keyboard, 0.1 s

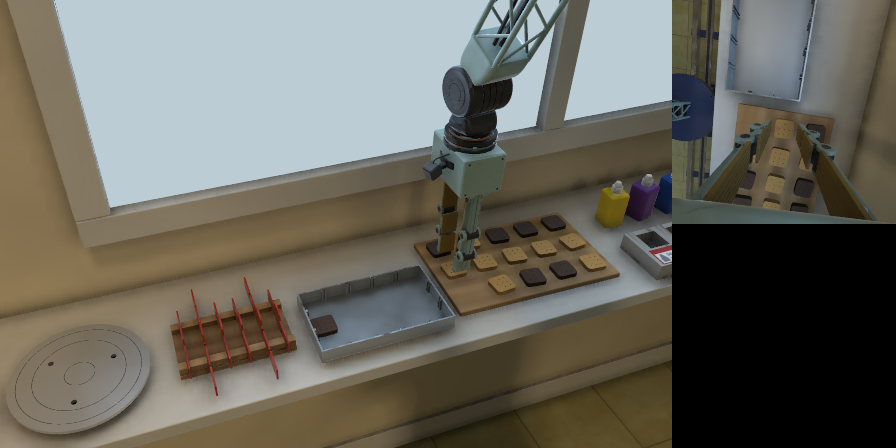R 219 803 989, -2 100 -1, -34 0 94, 51. Camera 873, -1 60 80, 100 1 0

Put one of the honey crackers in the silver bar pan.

> f4
